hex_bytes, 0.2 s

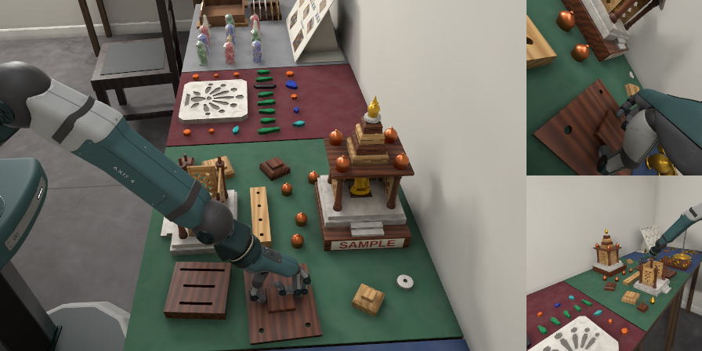R 8 754 480, 3 97 -24, 99 0 11, 38, tips 15 11 114, 15 84 115, 6 44 74. Base. Camera 766, -2 66 75, 100 4 0

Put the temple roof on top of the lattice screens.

8008048078008008009AB800800800800800800800800800800800800
